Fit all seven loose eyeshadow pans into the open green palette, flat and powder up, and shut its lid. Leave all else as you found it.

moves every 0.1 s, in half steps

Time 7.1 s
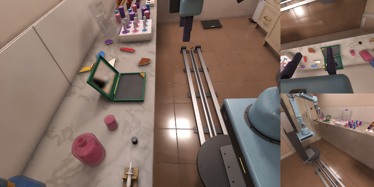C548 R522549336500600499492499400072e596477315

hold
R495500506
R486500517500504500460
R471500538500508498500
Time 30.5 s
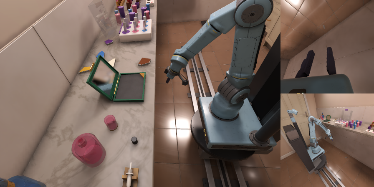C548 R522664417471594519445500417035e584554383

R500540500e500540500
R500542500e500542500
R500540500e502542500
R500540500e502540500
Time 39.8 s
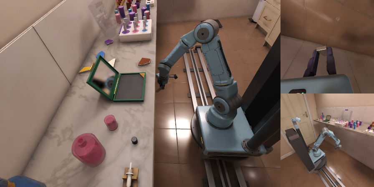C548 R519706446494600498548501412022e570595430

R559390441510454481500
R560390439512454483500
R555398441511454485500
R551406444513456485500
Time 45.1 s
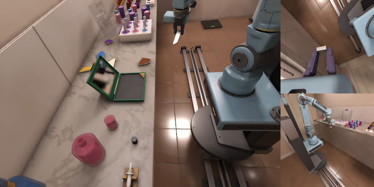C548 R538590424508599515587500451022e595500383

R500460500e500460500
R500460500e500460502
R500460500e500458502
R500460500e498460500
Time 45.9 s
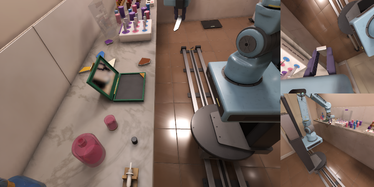C548 R538573424508599515587500451022e595482384

R500478500e498472504
R500486500e498484500
R500490500e500492500
Re500498500
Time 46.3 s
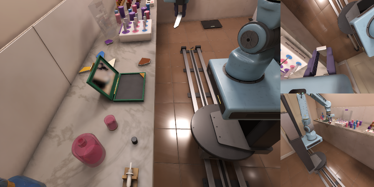C548 R538571424508599515587500451022e594478384

R500498500
hold
hold
R490500497504498498500
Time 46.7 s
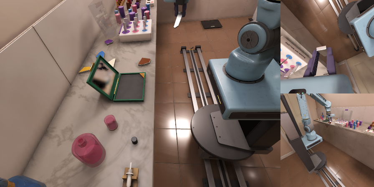C548 R538571425509598515587500451022e594478384

R479498492508496497500
R461498487515492493500
R443498481521488490500
R426500475527484486500
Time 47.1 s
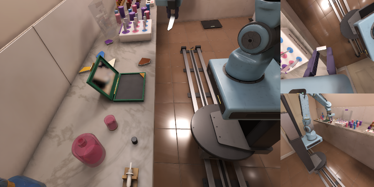C548 R528570421514595529590500457022e590478390

R416498472531482487500
R412496470533480487500
R410496470535480487500e402534542
R408498472537480489500
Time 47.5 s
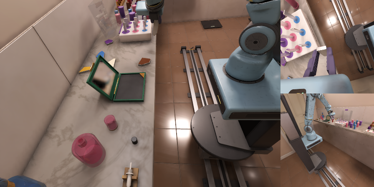C548 R509570415517582554596500471022e571484401

R410498474535480491500
R410496470537480491500
R414496472537480493500
R422498475533482495500
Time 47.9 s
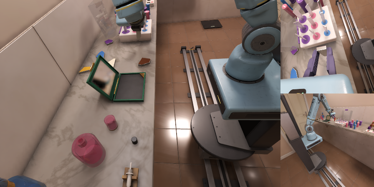C548 R490569408511564576599500485022e550493398

R437500480524486496500e442534473
R459514488516490497500e455528486
R478528494510494499500
R492528497
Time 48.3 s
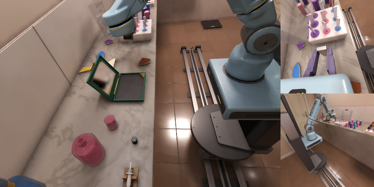C548 R482572406507554584600500491022e539499393

R498524500
R500514502
hold
hold
hold
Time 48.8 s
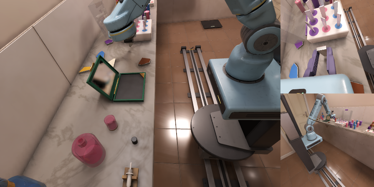C548 R481575406507555584600500491022e537501394

R500502500
R500506500
R500510500
R500512500
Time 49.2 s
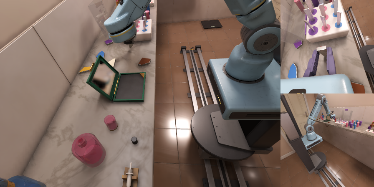C548 R481576406507555584600500491022e537501394

R500512498
R500510500
R500510500
R500500500
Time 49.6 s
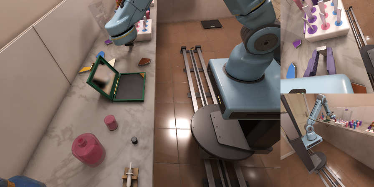C548 R481578406507554584600501492022e536502394

hold
hold
hold
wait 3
R501500494
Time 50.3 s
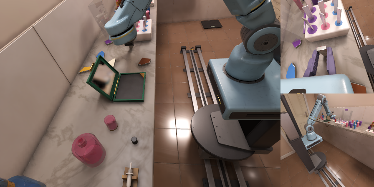C548 R481578406507555584600500491022e536502394

R499502484
R498502478
R498504478
R498504478494500499500
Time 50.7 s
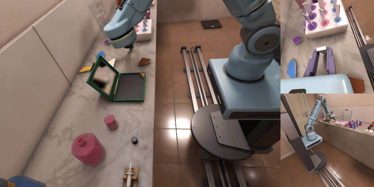C548 R481578401507554584600501491022e535503391

R498506476486500501500
R500508476482500500500
R500508478480500500500
R498510480480500500500
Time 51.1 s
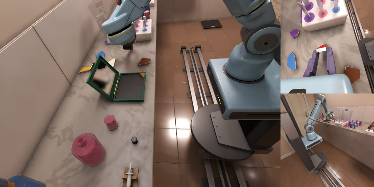C548 R481579396506565576600500492022e536502393

R498510480480500502500
R498510480480502502500
R500510482482502500500
R499512484482500500500
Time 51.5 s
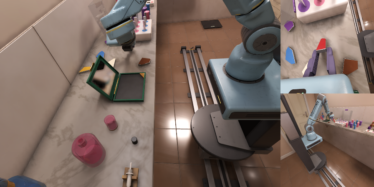C548 R480582392506574567600500491022e536502396

R499512484480500502500
R499512486480500502500
R500500502502500500500
hold
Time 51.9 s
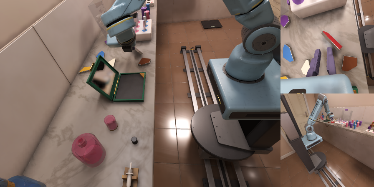C548 R480583391505578563600500491017e537502398

hold
hold
hold
hold
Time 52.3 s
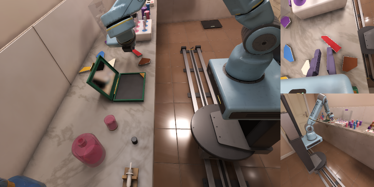C548 R480583391505578563600501491017e537502397

R502500500496496500500
R504500502490490501516
R506500505482482500500
R508500505476474500500
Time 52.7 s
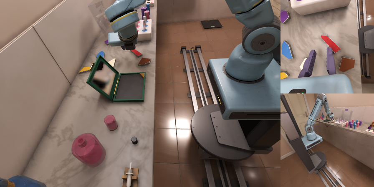C548 R481583392499583555600500501033e540500401

R509500507468466499500
R513502509462462497500
R515502511463460493500e546496572
R515500509463458489500
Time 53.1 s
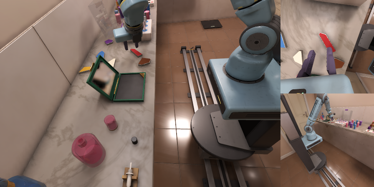C548 R484584393491595529595499531033e550497414

R515500509463460487500
R517500510467462487500
R513502507473468488500
R511502507479476488500
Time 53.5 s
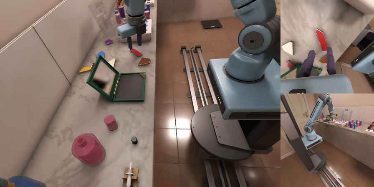C548 R487584395497600505584500555033e555501428

R508504505487486491500
R504506502492492495500
hold
R500502500
